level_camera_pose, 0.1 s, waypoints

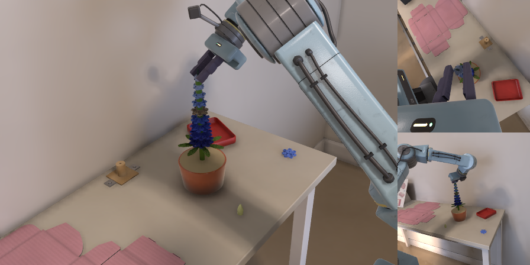R -20 373 841, -70 64 -33, -43 -1 90, 20. Camera 665, -2 53 85, 100 4 0
R495593460430564467457499590020

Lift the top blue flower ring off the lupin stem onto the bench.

R495592460431564467457499590014
